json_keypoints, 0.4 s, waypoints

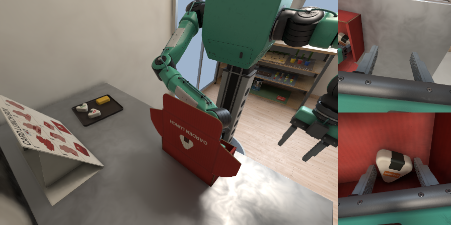R 586 189 21, 25 0 -97, 1 100 0, 70. L 454 412 185, 20 -14 -97, 4 99 -13, 60. Base. Camera 940 350 570, -58 -54 -62, -68 73 0
{"right": {"points": [555.3, 188.6, 136.8, 585.4, 144.0, 20.6, 586.4, 233.6, 20.9]}, "left": {"points": [430.6, 428.4, 301.4, 455.9, 451.0, 179.6, 452.8, 372.2, 190.3]}, "base": [0.0, 0.0, 0.000]}

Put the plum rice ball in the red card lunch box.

{"right": {"points": [554.6, 183.2, 212.3, 584.7, 138.6, 96.1, 585.7, 228.1, 96.4]}, "left": {"points": [430.5, 428.3, 301.4, 455.9, 451.1, 179.7, 452.8, 372.3, 190.3]}}
